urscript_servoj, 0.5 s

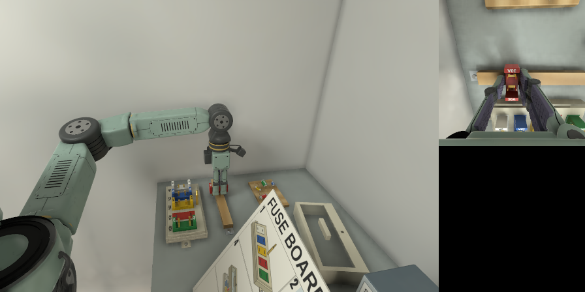R joints -70 105 84 95 74 94 -2, 716 182 37, 0 0 -100, -42 -91 0, 29. Torso joints 583. Base. Camera 336 -334 524, 53 71 -46, 81 -59 2
servoj([-1.2155, 1.8345, 1.4740, 1.6586, 1.2999, 1.6385, -0.0311])
rq_move(193)
set_torso([0.583])
set_base([0.000, 0.000, 0.0000])

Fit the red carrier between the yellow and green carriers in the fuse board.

servoj([-1.2109, 1.8340, 1.4759, 1.6497, 1.2945, 1.6449, -0.0271])
rq_move(254)
set_base([0.000, 0.000, -0.0001])
